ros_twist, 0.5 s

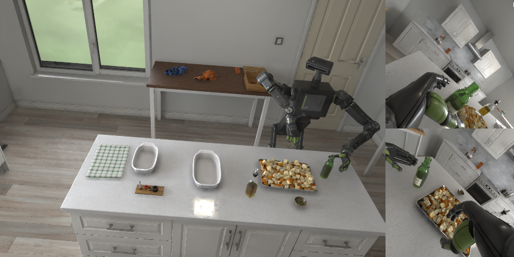R 499 -232 158, 3 0 -100, 98 20 3, 48, tips 15 16 124, 24 78 125, 6 78 125, -10 41 66, -21 39 60. L 605 54 108, 34 -94 -5, -94 -34 -4, 92, tips 15 7 124, 21 -101 125, 4 -100 125, -12 -101 122, -28 -101 104. Base. Camera 2077 -904 1367, -81 -1 -59, -5 100 6

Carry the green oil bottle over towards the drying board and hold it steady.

right_twist: {linear: {x: 0.007, y: 0.007, z: -0.010}, angular: {x: -0.01, y: 0.00, z: 0.02}}
right_gripper: {position: 0.048}
right_thumb: {thumb_x: 0.000, thumb_y: 0.000, thumb_z: 0.000}
right_index: {index_x: 0.000, index_y: 0.000, index_z: 0.000}
right_middle: {middle_x: 0.000, middle_y: 0.000, middle_z: 0.000}
right_ring: {ring_x: 0.000, ring_y: 0.000, ring_z: 0.000}
right_little: {little_x: 0.000, little_y: 0.000, little_z: 0.000}
left_twist: {linear: {x: 0.002, y: -0.007, z: -0.013}, angular: {x: 0.00, y: 0.00, z: 0.00}}
left_gripper: {position: 0.092}
left_thumb: {thumb_x: 0.000, thumb_y: 0.000, thumb_z: 0.000}
left_index: {index_x: 0.000, index_y: 0.000, index_z: 0.000}
left_middle: {middle_x: 0.000, middle_y: 0.000, middle_z: 0.000}
left_ring: {ring_x: 0.000, ring_y: 0.000, ring_z: 0.000}
left_little: {little_x: 0.000, little_y: 0.000, little_z: 0.000}
cmd_vel: {linear: {x: 0.000, y: 0.000}, angular: {z: 0.000}}
